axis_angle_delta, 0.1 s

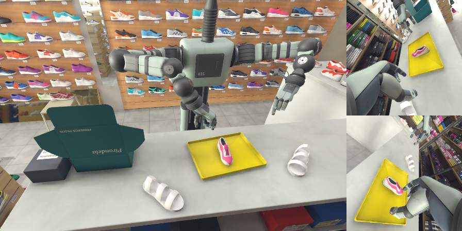R 449 -91 147, -2 -2 -100, 30 95 -3, 34, tips 13 7 104, 12 72 105, 5 36 62, -8 34 56. L 418 224 185, 0 0 -100, -64 76 0, 27, tips 12 -12 104, 13 -67 105, 5 -37 62, -9 -34 55. Base. Camera 951 -270 586, -80 8 -59, 10 99 -1

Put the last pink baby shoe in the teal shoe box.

right position: 1.3 5.1 -1.4; rotation: -0.06 0.01 1.00 8.5; gripper: 3.5; thumb: 0.0 -0.1 0.0; index: 0.0 0.0 0.0; middle: 0.0 0.0 0.0; ring: 0.0 0.0 0.0
left position: 0.0 0.0 0.0; gripper: 2.7; thumb: 0.0 0.0 0.0; index: 0.0 -0.1 0.0; middle: 0.0 0.0 0.0; ring: 0.0 0.0 -0.1
base: 0.0 0.0 0.0
